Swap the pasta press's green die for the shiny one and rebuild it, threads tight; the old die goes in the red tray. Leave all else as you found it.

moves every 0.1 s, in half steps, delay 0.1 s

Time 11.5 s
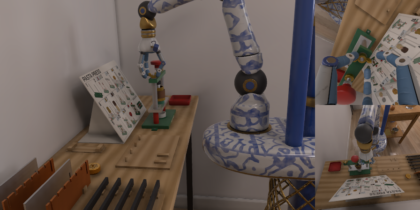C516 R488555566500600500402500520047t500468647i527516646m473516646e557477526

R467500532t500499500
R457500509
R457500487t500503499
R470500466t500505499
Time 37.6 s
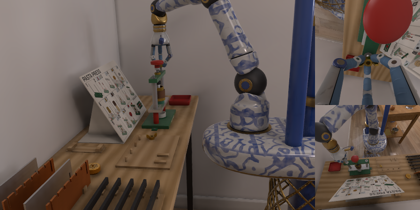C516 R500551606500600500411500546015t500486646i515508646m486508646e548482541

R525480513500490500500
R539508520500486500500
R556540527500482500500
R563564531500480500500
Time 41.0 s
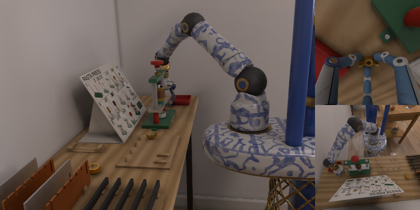C516 R501610633500600500400500494037t500473645i523513645m477513646e533508570

R498486499t500496501i504502501m496503501
R500466500t500503499i495497499m506497498
R500444500t500512497i486492496m515491496
R501432498t500516495i481489493m520488492
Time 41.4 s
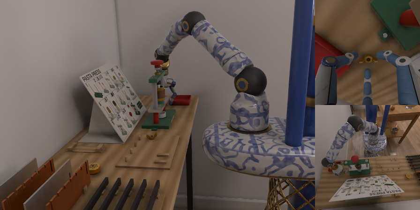C516 R501605633500600500400500494044t500469646i526515646m475515646e534507569

R498420499t500501501i501500501m498501501
R500414500
R500426500
R500446500m495503502
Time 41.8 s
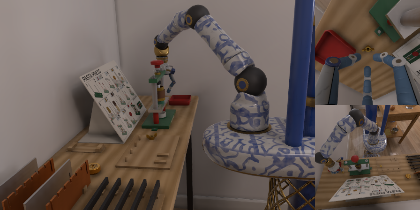C516 R501589633500600500400500494034t500474646i522512645m479512645e537501565

R500472500
R500490500
R500498500
hold
Rt500499500
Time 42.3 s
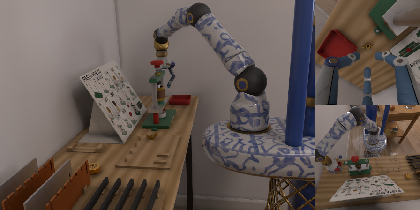C516 R501583633500600500400500494039t500473646i524514646m476514646e538499564

Rt500492503i507504503m493504503
Rt500475505i522513505m478513505
Rt500461503i533519503m467519503
Rt500456498i539523498m461523498
Rt500470496i529517495m471517495
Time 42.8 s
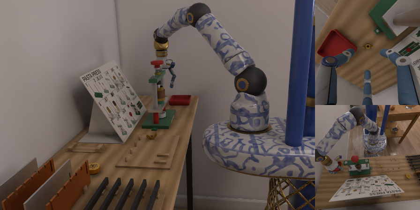C516 R501584633500600500400500494082t500450651i542524651m458524651e538499564

hold
Rt500493498
Rt500496499
Rt500496499i501501500
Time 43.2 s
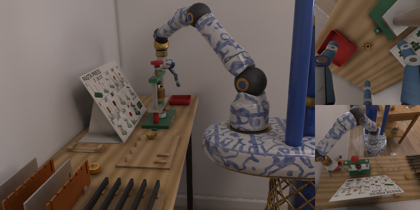C516 R501584633500600500400500494142t500420647i570540647m430540647e538499564

R498498499t500505500i497499500m502499500
R491494495500496500500t500506500i495497500m504497500
R484488492500494500500t500508500m504497500
R481484490500488500500i496498500m504498500
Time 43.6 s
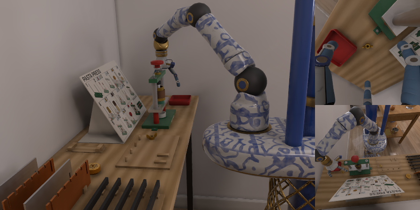C516 R500583633500600500400500493141t500422647i568539647m432540647e538499564

R478482491500484500500t500503500i496498500m504498500
R478482491500484500500t500502500i496497500m504498500
R479484489500482500500t500504500i496497500m504498500
R481484490500482500500t500502500i496498500m504498500
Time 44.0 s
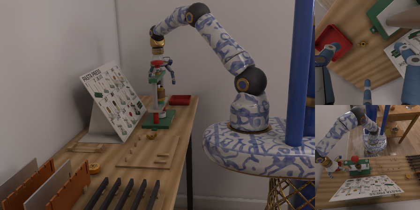C516 R496580631500600500401500483130t500427647i562536647m437536647e537499563

R480484492500482500500t500505500i496498500m504498500
R478484491500482500500t500505500i496498500m504498500
R479484489500482500500i496498500m504498500
R479484489500482500500t500507500i496498500m504498500
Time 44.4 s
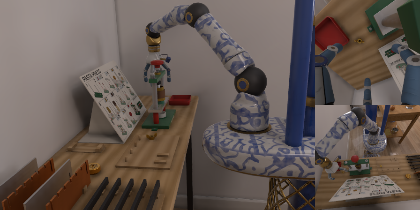C516 R492576629500600500405500470119t500432647i558534647m441534647e536499562

R479484489500482500500t500504500i496498500m504498500
R479484489500482500500t500507500i496497500m504498500
R481482490500482500500t500503500i496497500m504498500
R482482491500482500500t500506500i496497500m504497500
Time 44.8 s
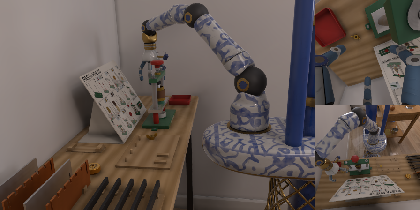C516 R487573626500600500409500458108t500438647i554531647m446532647e535499562

R481482490500482500500t500502500i495498500m504497500
R481482488500482500500t500506500i495498500m504497500
R484480487499482502500t500503500i495498500m504498500
R489478487500484500500t500501500i496497500m504498500
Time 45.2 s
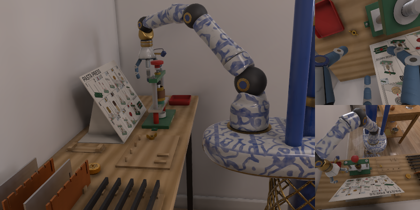C516 R483569624500600501416501446098t500443647i549528647m450529647e534500561

R491478486500484500500t500503500i496497500m504498500
R492478485500482500500t500507500i496497500m504498500
R499476484500482500500t500505500i496498500m504497500
R504476484500482500500i496498500m504497500
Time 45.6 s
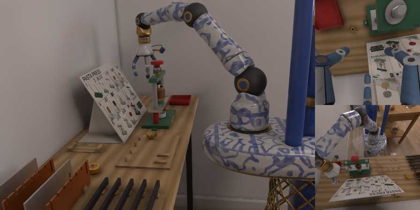C516 R481564621500600501423500436088t500448647i544525647m455526647e534498560

R507478483498482499500t500504500i496498500m504497500
R510478485498482499500i496497499m504498500
R512480486500482500500t500505500i496497498m504498500
R514480487500482500500t500505497i496498496m505498498
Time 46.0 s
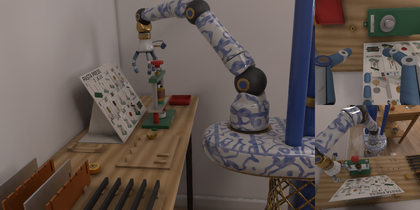C516 R482560618500600500433500426077t500453647i540523646m459523647e536496558

R516480486500482500500t500505496i495497494m504498497
R518482487500482500500t500505495i496498494m505497495
R520482488500482500500t500505494i496498494m504497494
R520482488500482500500t500505494i497498495m504498494
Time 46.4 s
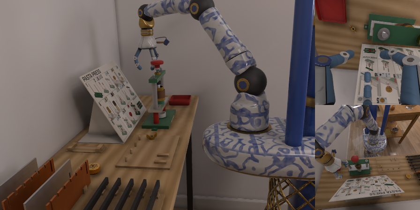C516 R485556615500600500443500418064t500459643i533519641m465521644e540492555

R520484488500482500500t500505494i496498494m503498494
R520484488500482500500i496498495m504498494
R519484490498484499500i496498497m504498495
R519484490498484499500t500501498i497498499m504498496
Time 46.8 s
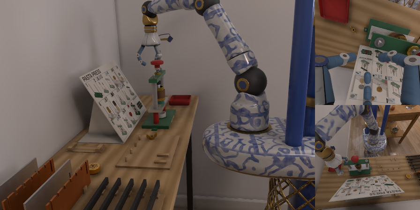C516 R490552612499600500455500411052t500465636i529516634m470517636e544488552

R522484489501482498500t500504497i496498500m504498498
R523484487501482498500t500503497i496498500m504498499
R521486486500482500500t500506498i496497500m504497500
R523490487500482500500t500503500i496498500m504497500
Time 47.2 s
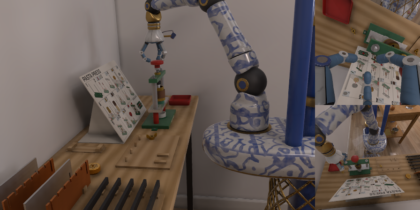C516 R494549610500600501467501406044t500468633i525514633m474515633e548485550

R523492487500484500500t500505500i496498500m504497500
R520500488498488499500t500502500
R516510490498490499500i499500500m501500500
Rt500503499i497498498m503498498
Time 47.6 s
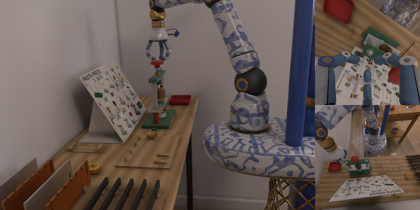C516 R498548607500600500478500403034t500473633i520512633m479512633e552482546

Rt500502500i500499500m501500500
Ri498499499m502499499
Rt500504498i495497497m506497497
R501504498t500501500i499500500m501500500
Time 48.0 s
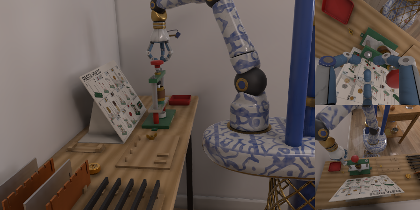C516 R500549606500600500480500402030t500475632i519511632m481511632e553482546

R497522496t500501500i502501501m499501501
R495540493
R496542495
R498534499
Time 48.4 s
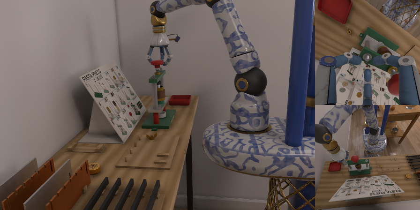C516 R499555605500600500480500402029t500477632i519511632m481511632e552482546

R500528500
R500524500
R500514500
hold
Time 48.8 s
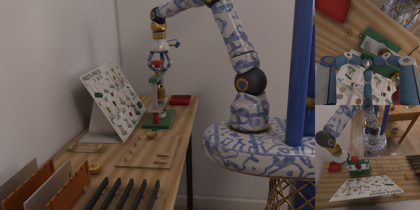C516 R499560605500600500480500402029t500477632i520511632m481511632e552483546

Rt500503501i498499501m502499501
Rt500505501i496498501m504498501
hold
Rt500504500i496498500m504497500
Rt500501500i501500500m504497500
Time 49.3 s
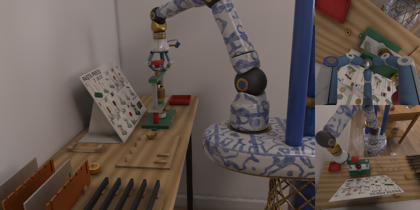C516 R499560605500600500480500402023t500481633i517510633m483510633e552483546

Rt500498500m504497500
Rm504498500
Rm502499500
Rt500502500i497499499m502499499
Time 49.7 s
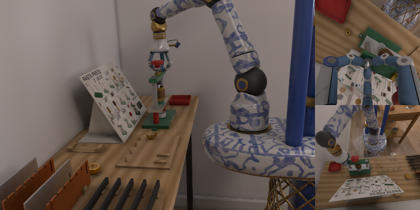C516 R499560605500600500480500402019t500481632i517510632m488507632e552483546

Rt500504499i495497498m503498498
hold
Ri496498498m503498497
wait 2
R501496498
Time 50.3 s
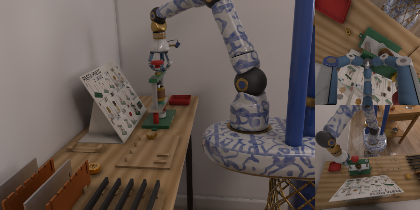C516 R499560606500600500480500402018t500481632i515509632m488507632e552483546

R501488498
R500482500
R500480500
R502476501
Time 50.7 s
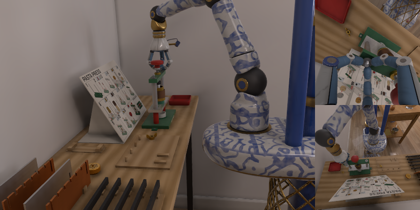C516 R499558605500600500480500402017t500481633i515509632m488507632e552482546

R505476507500502500500
R515486524500508500500
R526504541500512500500
R539526559500516500500
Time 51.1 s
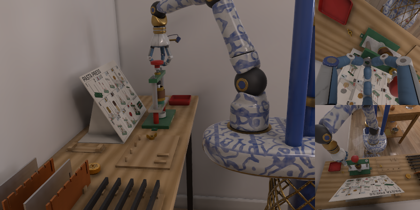C516 R500554607500600500478500403017t500481633i515509632m488507632e552482547

R551546567500520500500
R565558557502520501500
R578562536502520501500
R585560511502520501500
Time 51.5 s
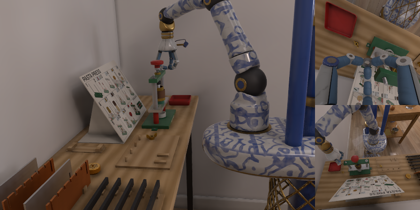C516 R510563620500600500465500406017t500481633i515509632m488507632e553485553

R583564496501522498500
R571576490501522498500t500504497m503498498
R553590489500520500500
R531600493500520500500
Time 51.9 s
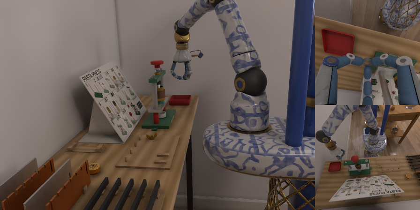C516 R527577620500600500451500413017t500481633i515509632m488507632e558483552

R513606498501520498500
R503606499501520498500e467530537
R501598498500518500500e467534537
R501578498500512500500
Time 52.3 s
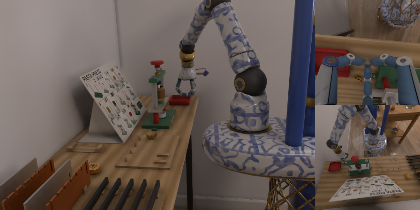C516 R531599619500600500439500421017t500482632i515509632m488507632e554488559

R500558500500508500500
R500538500502504501500
R500524500
R500512500
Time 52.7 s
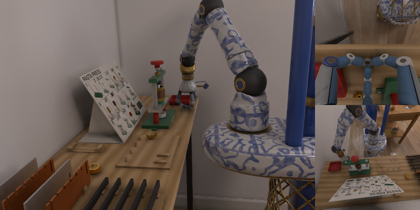C516 R531613619500600500433500425017t500482632i515509632m488507632e550493565

R500504500
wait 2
Rt500502499i498499499m502499499
Rt500500501i499500500m501500500
Rt500499500i501500500m499500500
Rt500498500i502501500m498501500
Rt500497500i503502500m497502500
Rt500496500i504502500m496502500
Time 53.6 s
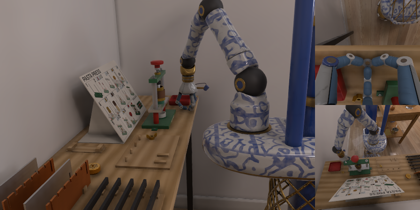C516 R531614619500600500433500425019t500481631i516510631m487508632e550494565

Rt500495501i504503501m496503501
Ri504502501m496502501
Rt500496501i503502501
Rt500497500
